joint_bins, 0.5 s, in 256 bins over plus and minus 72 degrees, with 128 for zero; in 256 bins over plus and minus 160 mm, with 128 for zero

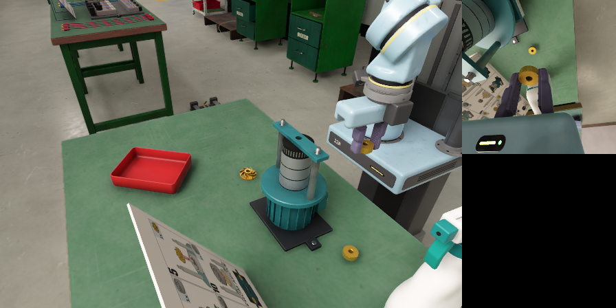R joints -32 25 6 84 -27 84 -69, 483 312 1052, -1 0 -100, -99 12 1, 27. Torso joints 452. Camera 901 626 1364, -33 -74 -58, -90 43 -2

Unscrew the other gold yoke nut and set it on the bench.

113 136 110 137 145 107 222 0 128
